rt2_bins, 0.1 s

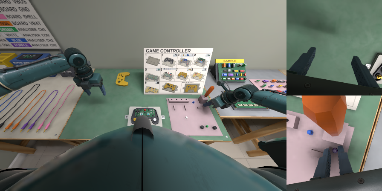R 435 -406 29, 34 16 -93, 45 -89 1, 16. L 447 256 129, 0 0 -100, -1 -100 0, 75. Base. Head 0 52. Camera 105 0 535, 62 0 -78, -1 -100 0

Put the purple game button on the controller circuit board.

0 128 128 126 128 128 128 217 128 128 128 128 128 128 81 128 128 128 128 128
